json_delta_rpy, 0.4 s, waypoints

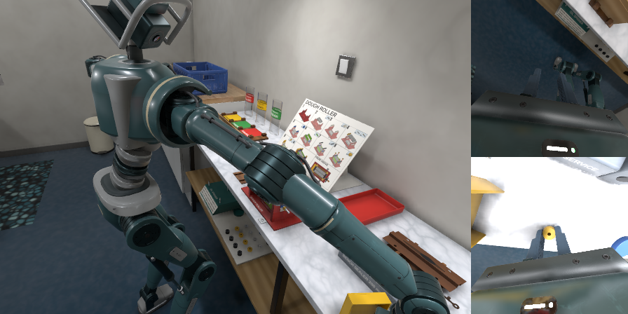R 166 -811 16, 5 -15 -99, 21 -96 16, 22. L 272 350 175, 1 0 -100, 13 -99 0, 34. Base. Camera -242 -773 597, 57 67 -48, 77 -63 4

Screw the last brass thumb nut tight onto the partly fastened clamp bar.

{"right": {"position": {"x": 0.2, "y": 0.0, "z": 13.0}, "grip": 0.00}}
